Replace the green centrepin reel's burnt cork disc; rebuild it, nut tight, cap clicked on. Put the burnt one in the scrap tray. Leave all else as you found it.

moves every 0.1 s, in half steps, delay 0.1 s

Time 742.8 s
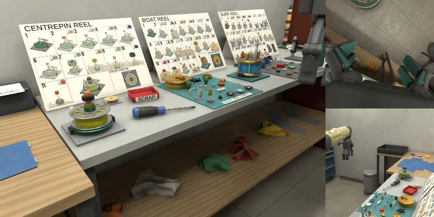C524 R563531352500600500442500419112e629476453

hold
B503500504
B510500515
B519500529
R497502498 B529501542
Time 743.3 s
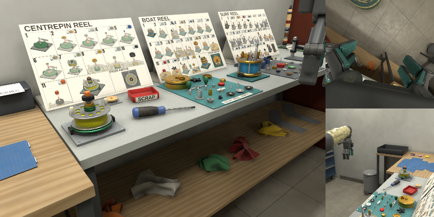C524 R561530349499600500444500417112e625476452

B537502553
B542502562
R500502497 B547503567
B549503571
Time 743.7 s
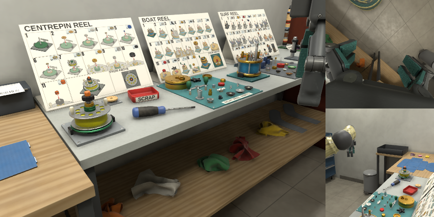C524 R549531330500600500459500409112e597476444

B549503571
B548503568
B543503561
B536502552
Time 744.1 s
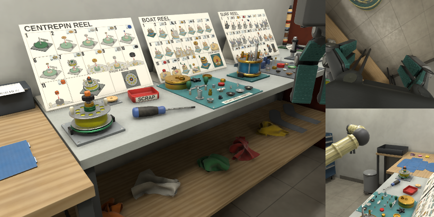C524 R539531304500600500480500402112e561476425

R503498500 B529501540
R500498503 B520501528
B510501514
R503496502
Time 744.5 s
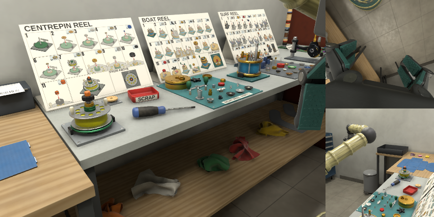C524 R536531291500600500491500400112e542476411

hold
hold
hold
hold
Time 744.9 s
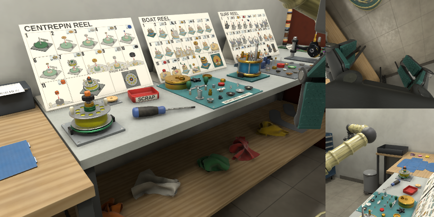C524 R535531291500600500491500400112e541476411

R486500520500508500460 B500500500
R468500541500514500460
R451498566500516500460
R440498580500516500460
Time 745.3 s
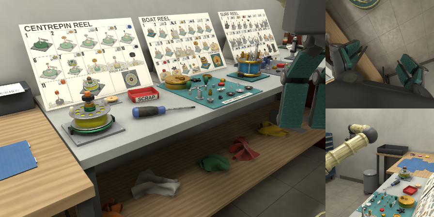C524 R531531297500600500484500401091e541476415

R435500588500516500460
R433502590500518500467
R433500587500518500500
R433500587502516501500
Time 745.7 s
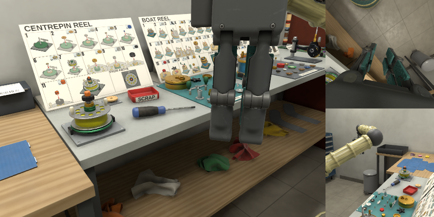C524 R516531316500600499471499404030e540478432

R432502589503516500500
R435504588501516498500
R435504588500516500500
R433504587502516501500
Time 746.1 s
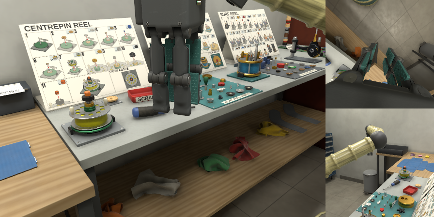C524 R501531336500600500459500409030e541480448

R434504586502518501500
R433506587500518500500
R435508588500516500500
R435508588502516501500
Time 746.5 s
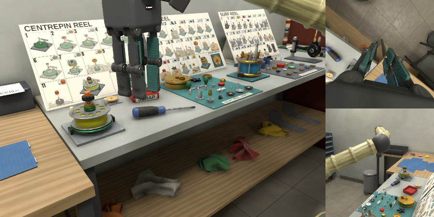C524 R486533356501600499448500415030e542482460

R434508586502516501500
R433508587502516501500
R433512587502516501500
R434514586500518500500
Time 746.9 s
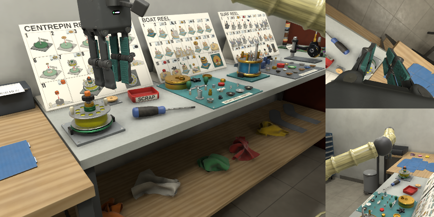C524 R471535375500600500438500422030e544485469

R434514586500518500500
R437512585500516503500
R444512575500516503500
R453514562502516501500
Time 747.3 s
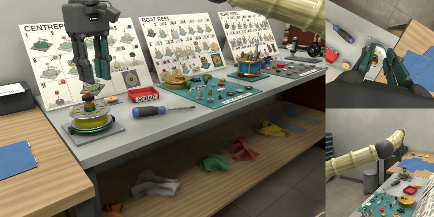C524 R457538394500600499428500431030e545489475

R465512542502516501500
R479506527502516501500
R491500513502510501500
hold
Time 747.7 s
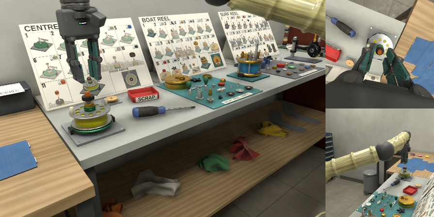C524 R450540403501600500420500440030e545491476

hold
R501500498
hold
R497512500
R496534502
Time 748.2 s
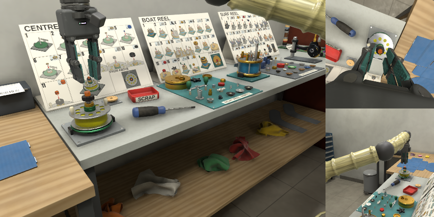C524 R450540403500600500420500440030e545491476

R493548503
R495542504
R497526500
R500510500
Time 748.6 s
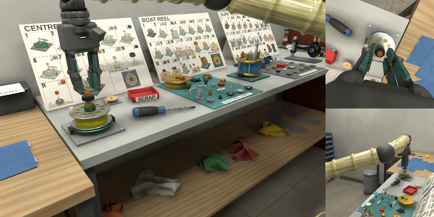C524 R449549404500600500420500440030e544495477

R500502500
hold
hold
R500500500500500500470
hold
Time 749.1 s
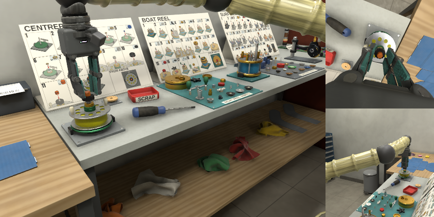C524 R449550404500600500420500440030e544495477

hold
hold
hold
hold
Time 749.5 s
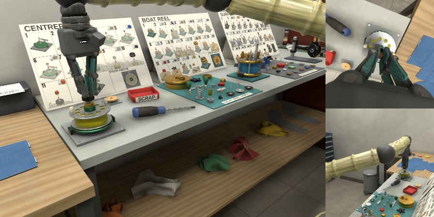C524 R449550404500600500420500440010e544496477

hold
hold
R501482498
R507464497
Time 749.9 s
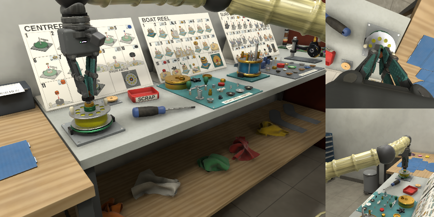C524 R449550404500600500420500440009e544496477

R533454499e517484522
R560464501
R584480506
R601496503
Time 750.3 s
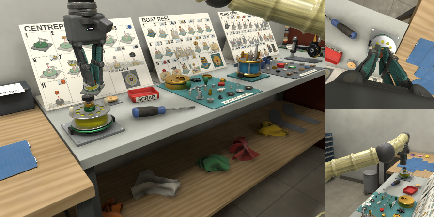C524 R455542404499600500420500440009e547492481

R599528502
R584560503
R558588502
R534600500
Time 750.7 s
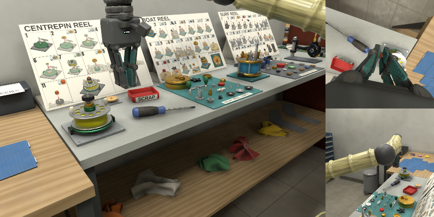C524 R476548405499600500420499440009e555492495

R516598499
R506584499
R503562500
R500540500e497526505
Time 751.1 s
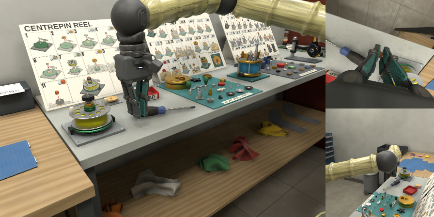C524 R480569405500600500420500440009e555500498

R500526500
R500516500
R500506500
hold
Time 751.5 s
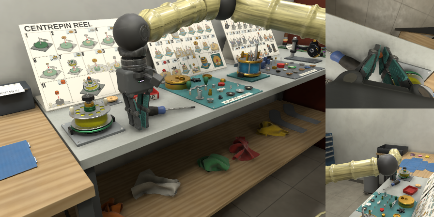C524 R480575405500600500420500440009e554504499

hold
R500502500500500500521
hold
hold
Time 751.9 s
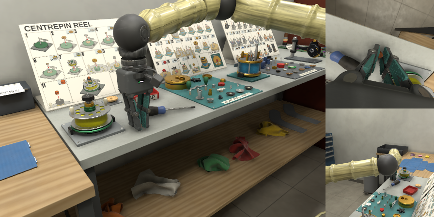C524 R480575405500600500420500440019e554504499

hold
R501486498
R501466498
R500448500500524500514
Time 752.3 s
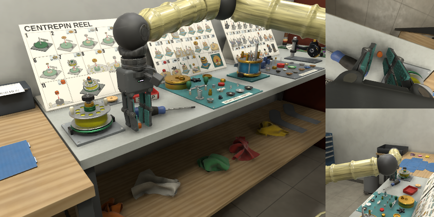C524 R480574405500600500420500440030e554503499

R498440499500566500500
R496440499500592500500
R493440500500600500500
R488440499500602500500e505458486
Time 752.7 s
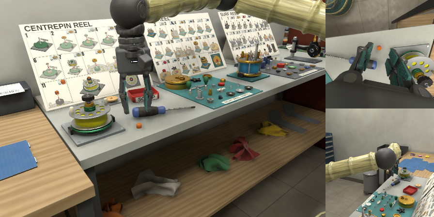C524 R479561405500600500401500488044e556495498

R482442497500600500500e501462481
R471448496500600500500e497462473
R460458498500600500500
R452466498500602500500
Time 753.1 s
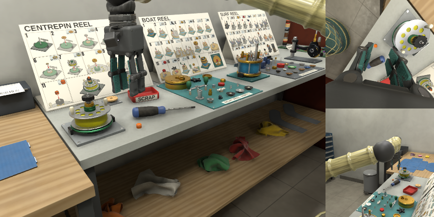C524 R474549405500600500421500561044e556486494

R448474497502602501500
R445484498502600501500
R442496498500600500500
R441504500500600500500
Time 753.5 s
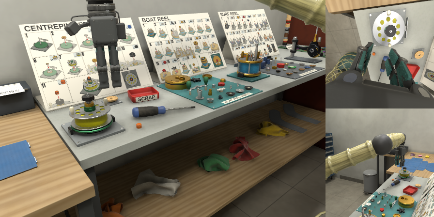C524 R463544405500600500487500599044e554480484

R445510498502600501500
R455516497502602501500
R467522498502602501500
R478524499500600503500e490496476
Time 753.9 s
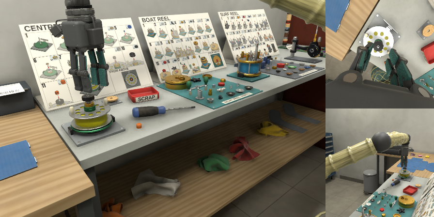C524 R451547404501600500560500580044e549478474

R487522498500600503500e497494483
R493520500502602501500
R497518500500602500500
R500512500500576500500
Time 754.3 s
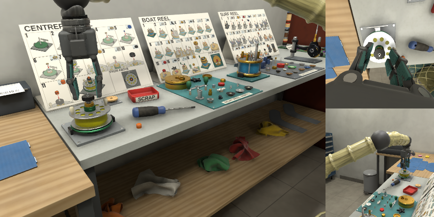C524 R449552404501600500599499514044e548476469

R500504500500536500500
hold
hold
hold
R503500500500498500460
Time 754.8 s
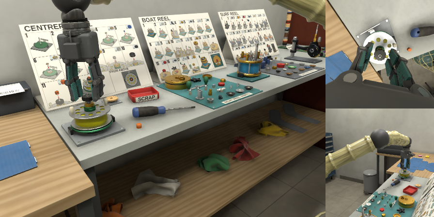C524 R448553404500600500599500489044e549474467

R501500498500500500460
R500498500502500501460
hold
R500498500500476500500
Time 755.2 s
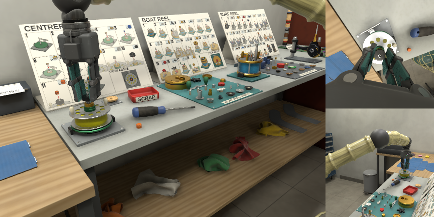C524 R449553404500600500599500489027e549474467

R500498500500434500500
R500498500500404500500
R500498500500396500500
R500498500500396500500
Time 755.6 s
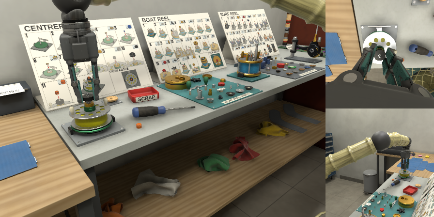C524 R449553404500600500591500541027e548477469

R500498500498396499500
R500498500498396499500
R500498500500396500500
R500498500500396500500
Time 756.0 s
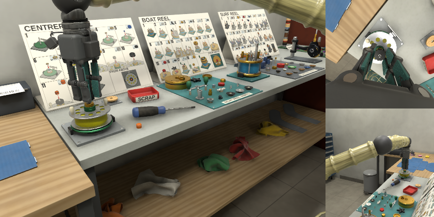C524 R449553404500600500534500594027e547483472

R500498500500396500500
R500498500500396500500
R500498500498396499500
R500498500498396499500
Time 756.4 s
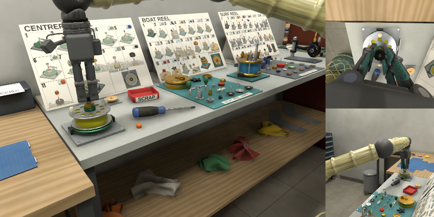C524 R449553404500600500457500590027e546488474

R500498500500396500500
R500498500500396500500
R500498500500396500500
R500498500500398500500
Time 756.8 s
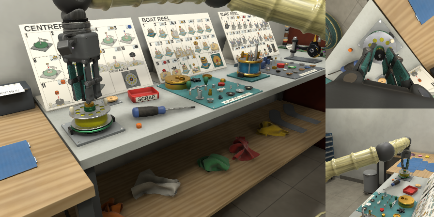C524 R449553404500600500405500532027e545492476

R500498500500400500500
R500498500500400500500
R500498500500400500500
R500498500500402500500
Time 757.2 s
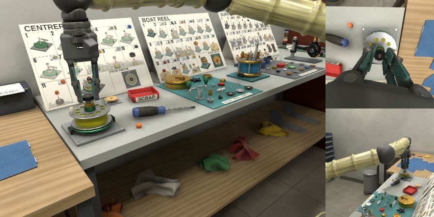C524 R449553404500600500410500457027e544496477

R500496500500402500500
R500496500500400500500
R500496500500400500500
R500496500500402500500
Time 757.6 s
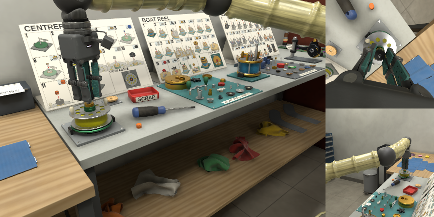C524 R449553404500600500465500406027e544499478

R500496500500402500500
R500496500500408500500
R500496500500444500500
R500496500500480500500
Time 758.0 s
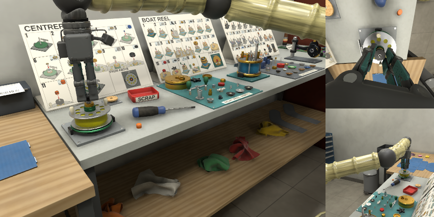C524 R449553404500600500532500405027e543501478

hold
hold
R500500500500500500500
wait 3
R500500500500500500500
hold
hold
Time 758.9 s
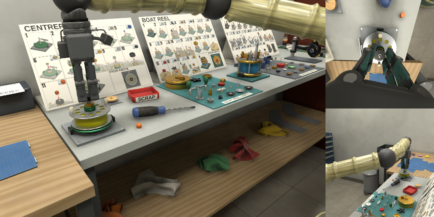C524 R449553404500600500536500407027e543502478

hold
R500500500500500500512
hold
hold
hold
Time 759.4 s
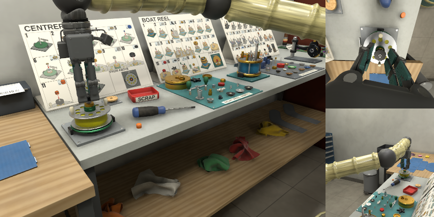C524 R449553404500600500536500407039e543502478

hold
R501498498500528500500e507474497
R501498498500570500500e507456490
R501494498500592500500
R500498500500598500500
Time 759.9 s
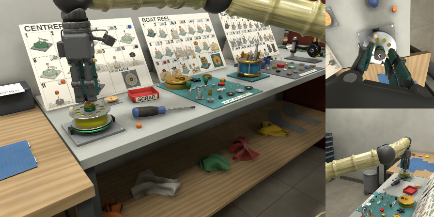C524 R449553404500600500503500400039e544497477

R499500502500600500500
R500500500500602500500
R501498498500604500500
R501498498500604500500
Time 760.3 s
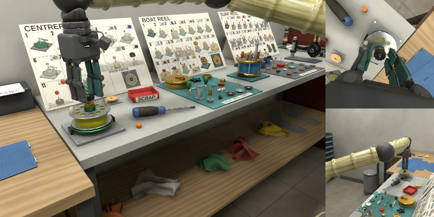C524 R449553404500600500432500427039e545493476

R500498500500604500500
R501500498500604500500
R501498498500604500500
R500498500500602500500
